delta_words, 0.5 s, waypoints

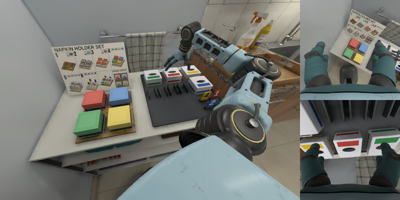R 176 352 592, -5 96 26, -99 -2 -12, 112, tips 18 -76 126, 19 76 125, -19 76 125, -19 -76 125. L -284 -108 195, -37 77 52, 77 -6 63, 112, tips 19 66 131, 19 -66 131, -19 -66 131, -19 66 131. Base. Head -41 49. Camera 503, 0 75 66, 100 0 0

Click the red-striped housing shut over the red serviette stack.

R right 47 down 45 away 40 tipnear 2 cw 1 tipright 1t500500500i500500500m500500500r500501500 L right 0 tipaway 0 B500500500
